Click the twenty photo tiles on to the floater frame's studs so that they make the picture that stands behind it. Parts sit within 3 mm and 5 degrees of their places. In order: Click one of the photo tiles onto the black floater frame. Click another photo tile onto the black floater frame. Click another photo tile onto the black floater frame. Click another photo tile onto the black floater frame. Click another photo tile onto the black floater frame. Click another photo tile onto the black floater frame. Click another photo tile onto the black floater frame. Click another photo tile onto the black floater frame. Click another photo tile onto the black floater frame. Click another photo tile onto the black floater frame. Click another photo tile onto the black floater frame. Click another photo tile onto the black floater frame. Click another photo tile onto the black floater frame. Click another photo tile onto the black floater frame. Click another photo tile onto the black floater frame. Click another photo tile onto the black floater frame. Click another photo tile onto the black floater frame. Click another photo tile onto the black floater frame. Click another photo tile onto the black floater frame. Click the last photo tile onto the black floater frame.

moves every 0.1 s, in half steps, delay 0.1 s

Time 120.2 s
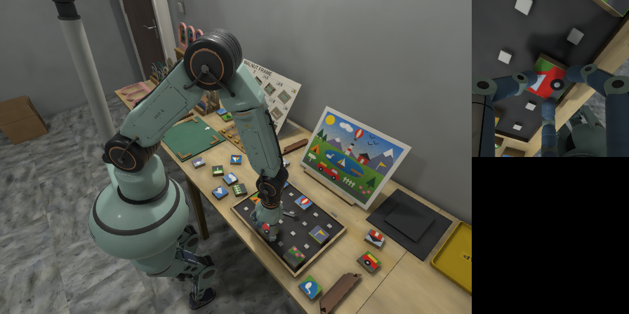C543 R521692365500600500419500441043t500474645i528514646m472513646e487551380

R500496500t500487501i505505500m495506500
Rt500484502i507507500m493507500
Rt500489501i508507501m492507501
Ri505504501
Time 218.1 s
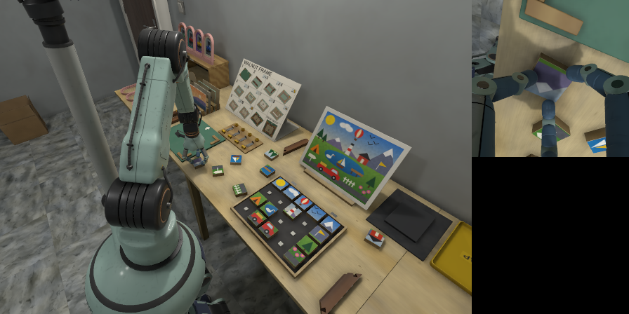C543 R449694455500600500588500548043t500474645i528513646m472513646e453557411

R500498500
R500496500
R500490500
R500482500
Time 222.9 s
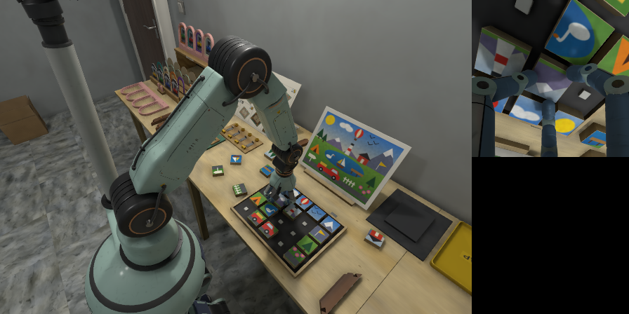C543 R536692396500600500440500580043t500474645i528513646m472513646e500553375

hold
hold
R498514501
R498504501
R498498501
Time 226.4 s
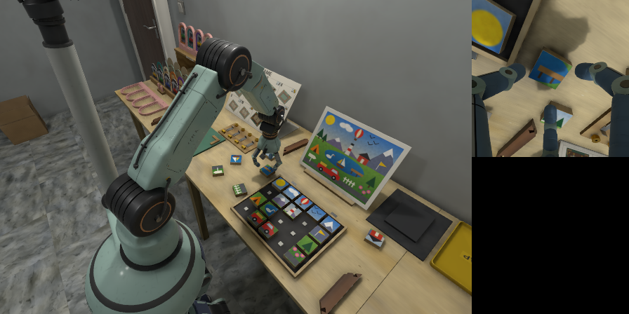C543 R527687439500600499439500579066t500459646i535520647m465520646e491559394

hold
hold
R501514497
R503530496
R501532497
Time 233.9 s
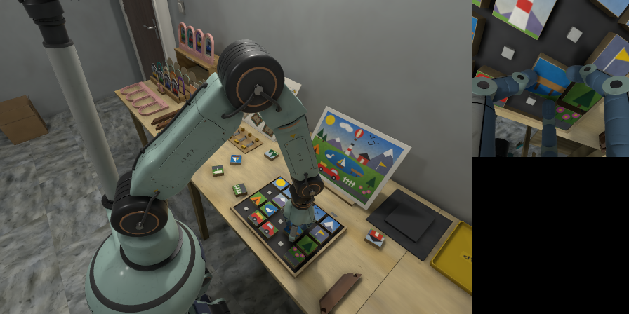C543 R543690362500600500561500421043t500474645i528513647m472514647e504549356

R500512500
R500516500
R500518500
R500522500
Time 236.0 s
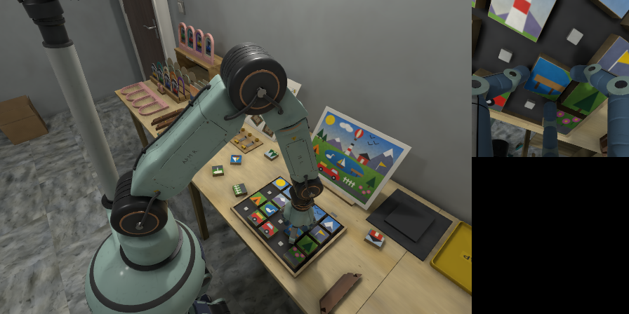C543 R543691362500600500561500421058t500462646i532518647m468518646e506551356

Ri502502500m498501500
hold
R500498500
R500496500
R500488500
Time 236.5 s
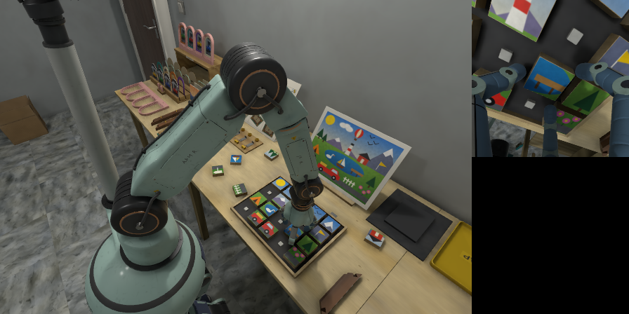C543 R543691362500600500561500421066t500459646i536521647m464520646e505550356

R500476500
R487472514500496500500
R462478540500484500500
R440484566500474500500
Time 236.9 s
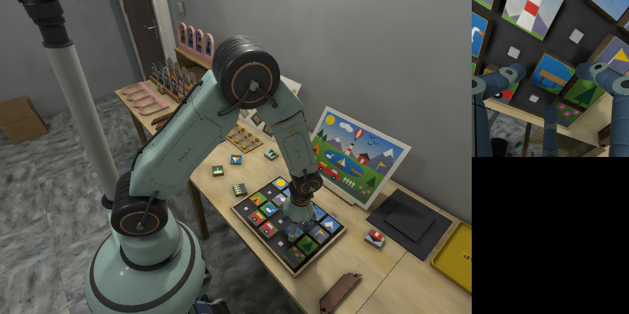C543 R541686364500600500563500422066t500459646i536521647m464520646e502547356

R428486581500468500500
R421486590501466502500
R415490592501464502500
R417494591501464502500
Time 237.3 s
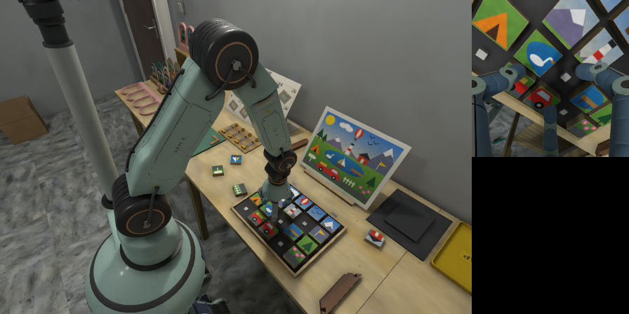C543 R525683382500600500580500440066t500459646i536521647m464520646e493543365

R418496593501462502500
R415500592501462502500
R415500592501464502500
R415502592501464502500
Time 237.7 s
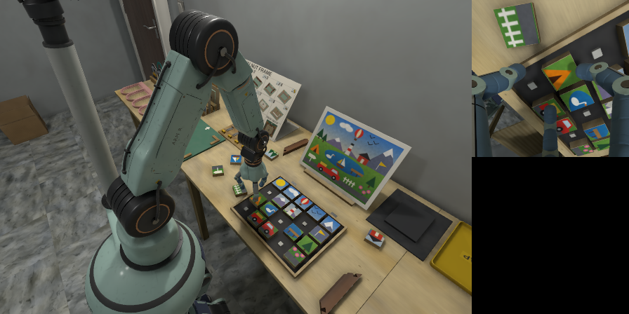C543 R507683402500600499594500465066t500459646i536521647m464520646e483541375

R417504591503464501500
R416506594503464501500
R416508594501464502500
R422512587501466502500
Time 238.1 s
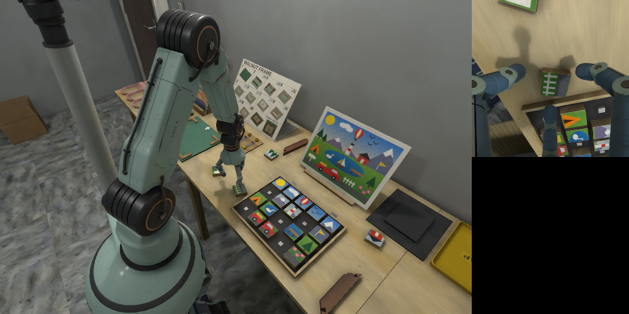C543 R489683422501600500600499491066t500459646i536521647m464520646e475542386

R430514578501468502500
R442512562501474502500
R458510545501482502500
R475506529503490501500
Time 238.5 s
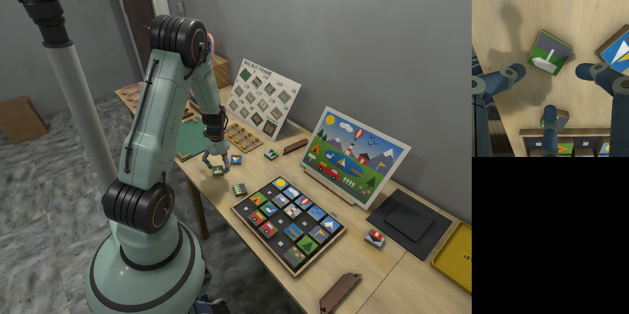C543 R475686438500600499599500513066t500459646i536521647m464520646e467547396

R488504516503494501500
R495502507
hold
hold
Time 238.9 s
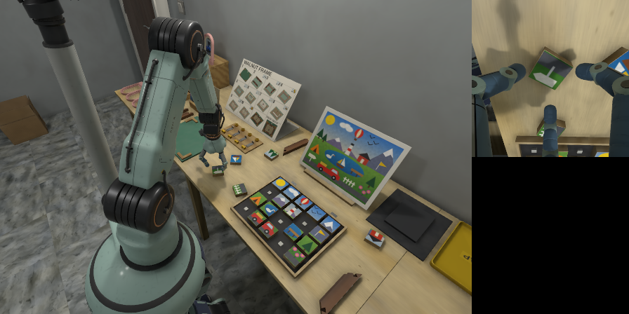C543 R473687441500600500599500517066t500459646i536521647m464520646e465548399

hold
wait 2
R501500497
hold
hold
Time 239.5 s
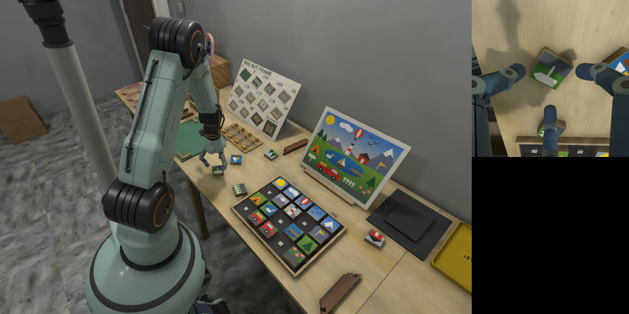C543 R473687441500600500599500517066t500459646i536521647m464520646e465548399

hold
R499514503500502500500
R499530503500504500500
R499534503
R501526502
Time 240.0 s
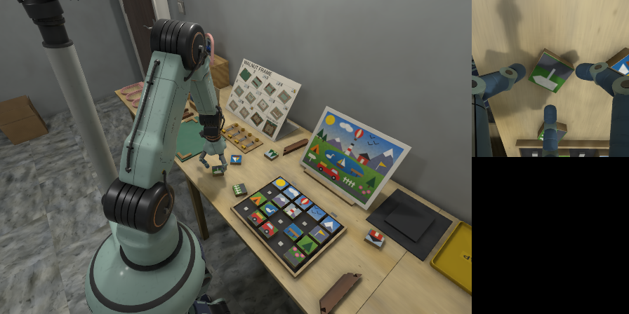C543 R473690441500600500599500516066t500459646i536521647m464520646e466551401

R500518500
R500510500500500500500
R500506500
hold
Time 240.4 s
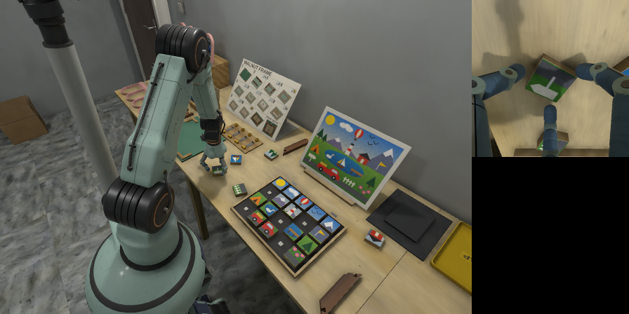C543 R473694441500600500599500515066t500459646i536521647m464520646e467553404

hold
Rt500506500i495497500m505497500
Rt500512500i490494500m510494500
Rt500512500i490494500m510494500
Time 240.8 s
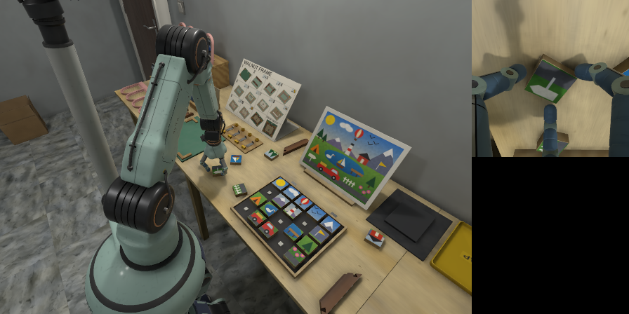C543 R473694441500600500599500515061t500462646i534520647m466519646e467554404

Rt500501500i499499500m501499500
Rt500504499i494496498m506497498
Rt500506498i491495497m510495497
Rt500509498i489494497m511494497
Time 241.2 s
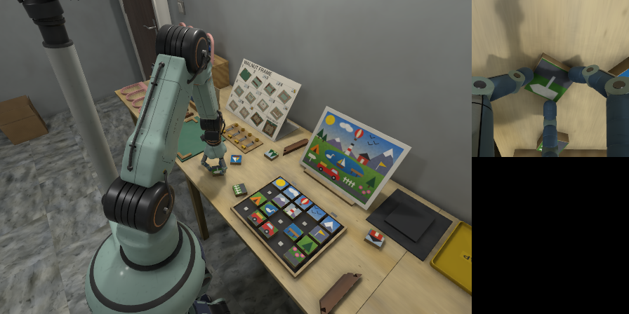C543 R473694441500600500599500515047t500470646i528516646m472515646e467554404

Ri488495497m512495497
Rt500505498i487495496m513495496
hold
R500500500
hold
R500498500
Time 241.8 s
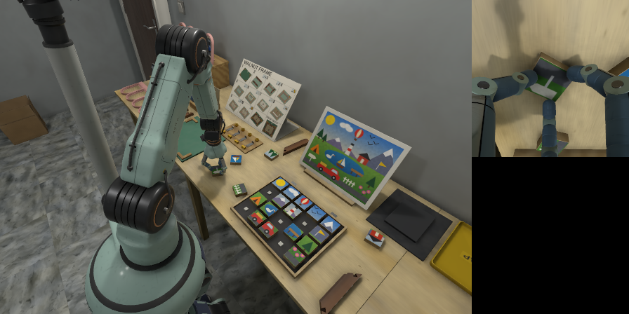C543 R473694441500600500599500515043t500474645i528514647m472514646e467554404

hold
R500496500
R500490500
R500482500
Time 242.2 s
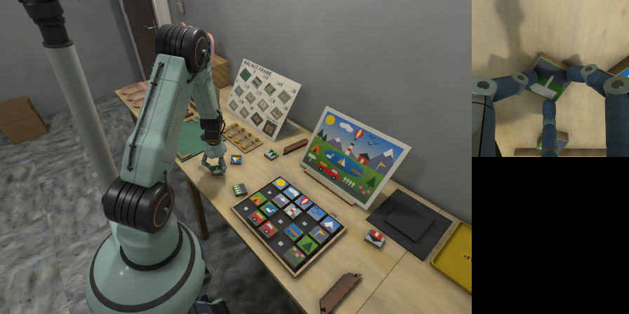C543 R473693441500600500599500515043t500474645i528514647m472514646e467553403

R500474500
R500468500
R499472498
R500478500
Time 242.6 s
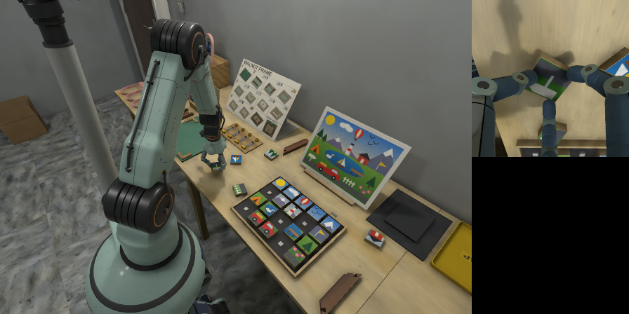C543 R473688441500600500599500515043t500474645i528514647m472514646e466550400

R500488500
R500494500
hold
hold
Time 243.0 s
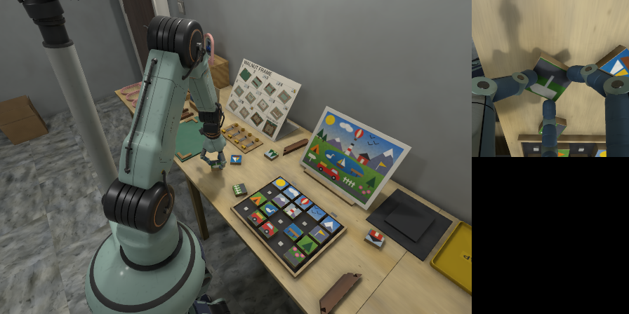C543 R473685441500600500599500515043t500474645i528514647m472514646e465548398

hold
R506498490500488500500
R514494479500474500500
R521490464500458500500
R529488453499446498500
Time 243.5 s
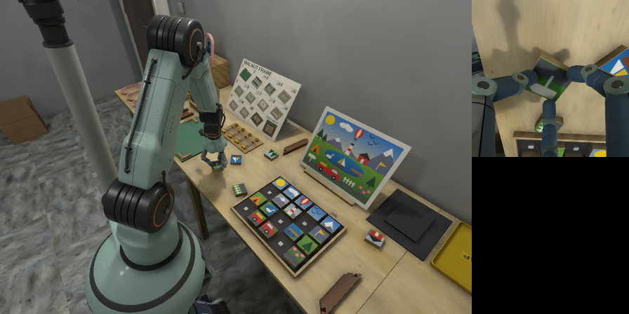C543 R474685439500600500597500524043t500474645i528514647m472514646e466547397

R534488445499436498500
R536490440500430500500
R537494437500428500500
R537496437499428498500
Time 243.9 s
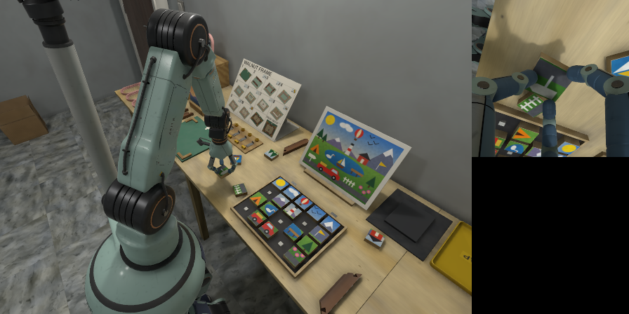C543 R481682427500600500575500566043t500474645i528514647m472514646e469542389

R537498437497426499500
R539500436497424499500
R537502437499426498500
R539502436499426498500
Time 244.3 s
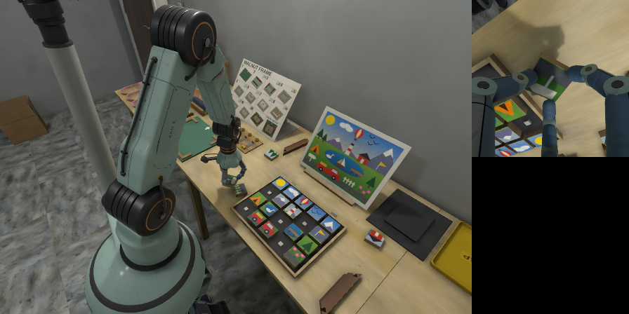C543 R489682413499600500530500595043t500474645i528514647m472514646e474540382

R539506436499426498500
R537510437499426498500
R534512444499432498500
R528512451497442499500
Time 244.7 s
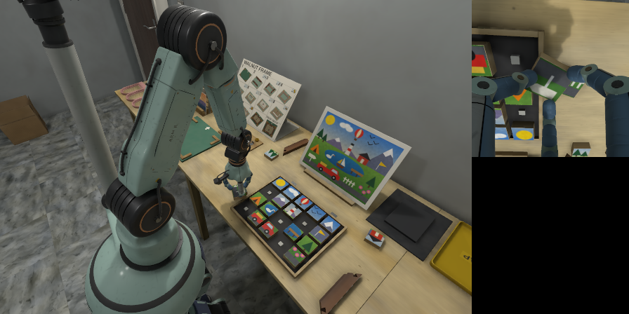C543 R497683399500600501475499597043t500474645i528514647m472514646e479539376

R521510464497458499500
R515508474500470500500
R510504485500482500500
R505502493499492498500
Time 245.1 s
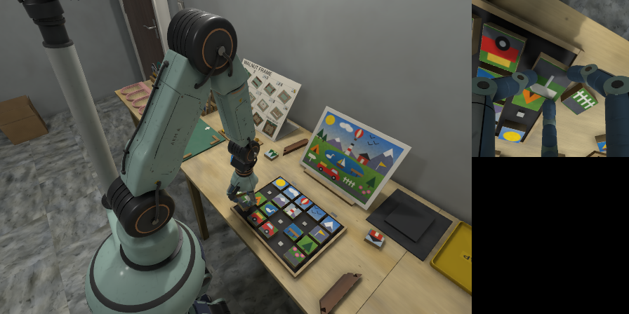C543 R502686391499600500444499583043t500474645i528514647m472514646e483540373

R503500496499496498500
hold
R500500500
hold
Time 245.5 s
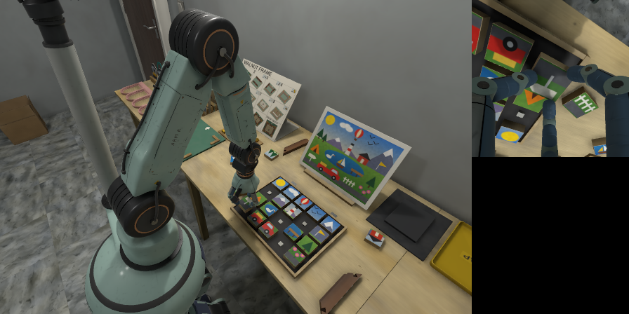C543 R502686390500600500441500581043t500474645i528514647m472514646e484540373

hold
R499506498
R500512496500498500500
R500512496
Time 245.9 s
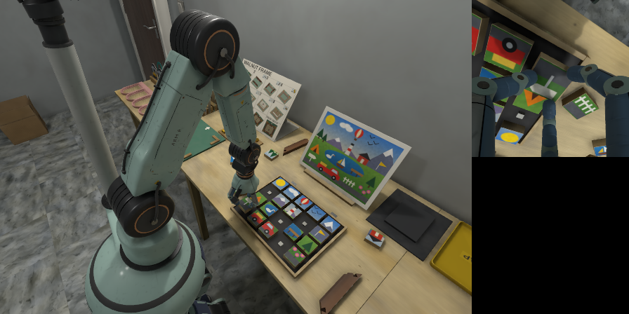C543 R502687390500600500441500580043t500474645i528514647m472514646e484541373

R499510498
R500510500
R501510502
R500512500
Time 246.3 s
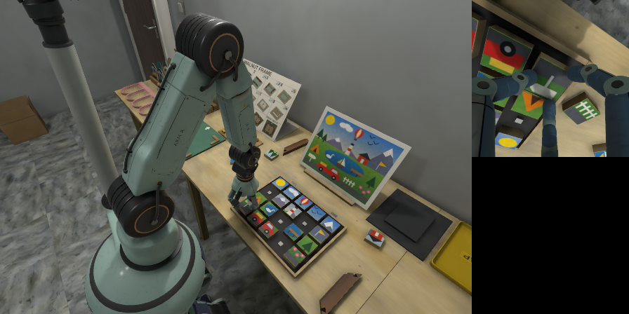C543 R502689389500600500440500580043t500474645i528514647m472514646e486542375

R500514500
R500516500
R500518500
R500518500i487495496
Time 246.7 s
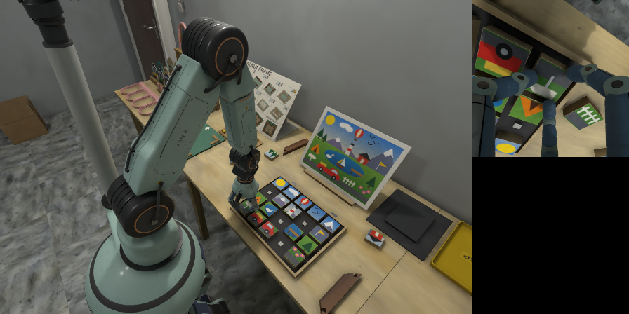C543 R502692389500600500440500580043t500474645i528514646m472514646e488545376

R500522500m513495496
R500524500
R500522500
R502512499
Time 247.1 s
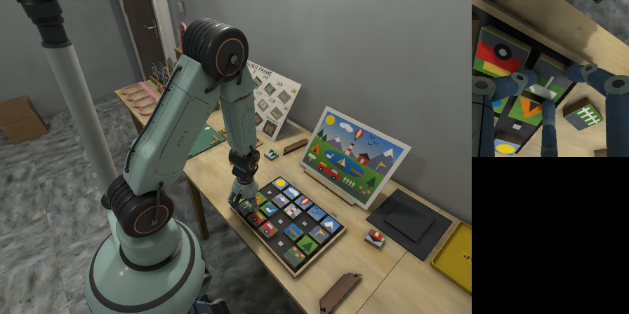C543 R502692389501600500440500580043t500474644i528513645m472513646e489545377

R502502499
R500496500
R500494500
R500494500
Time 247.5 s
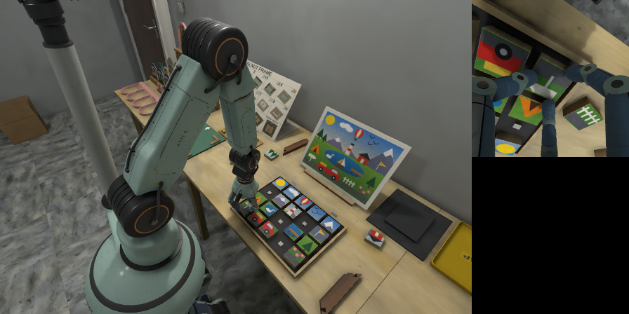C543 R502692389500600500440500580043t500474645i528513646m472513646e488545376

hold
hold
Rt500501500
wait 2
Rt500498500i489497496m511497496
R499496498t500491502i496501498m503501498
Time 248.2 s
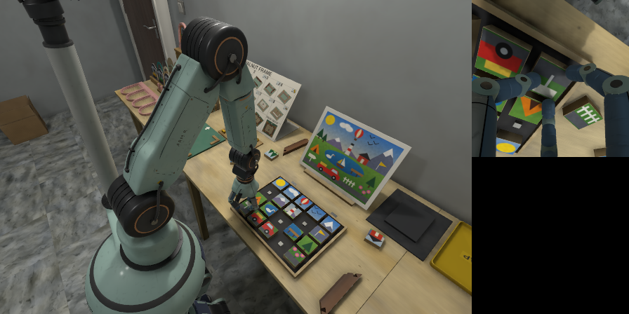C543 R502692389500600500440500580039t500479644i528512647m473513646e488544376

Rt500483503i504506500m495506500
Rt500483503i507508500m492508500
R500500500i509507501
hold
